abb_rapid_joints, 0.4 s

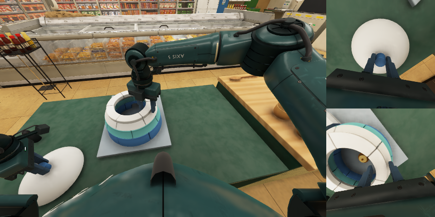R joints 106 1 -103 82 -73 81 98, 432 67 154, 0 -1 -100, -34 -94 1, 45. L joints 97 113 -108 136 -100 84 -26, 229 419 67, 0 0 -100, -76 -65 0, 29. Torso joints 372. Base. Head 0 46. Camera 110 0 481, 70 0 -72, 0 -100 0
T_ROB_R: MoveAbsJ [105.6,1.4,-102.7,82.3,-73.0,80.8,98.0], vmax, fine, tool0;
T_ROB_R: g_MoveTo 45.4;
T_ROB_L: MoveAbsJ [96.8,112.6,-107.6,135.7,-99.9,84.3,-25.6], vmax, fine, tool0;
T_ROB_L: g_MoveTo 28.8;
Set_torso [372.1];
Set_base [0.0,0.0,0.0];
Set_head [0.0,45.8];

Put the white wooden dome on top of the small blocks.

T_ROB_R: MoveAbsJ [105.9,1.5,-102.5,82.5,-72.8,81.0,98.0], vmax, fine, tool0;
T_ROB_R: g_MoveTo 49.0;
T_ROB_L: MoveAbsJ [97.0,112.7,-106.7,136.0,-99.3,85.1,-25.6], vmax, fine, tool0;
T_ROB_L: g_MoveTo 0.7;
Set_base [0.1,-0.1,0.0];
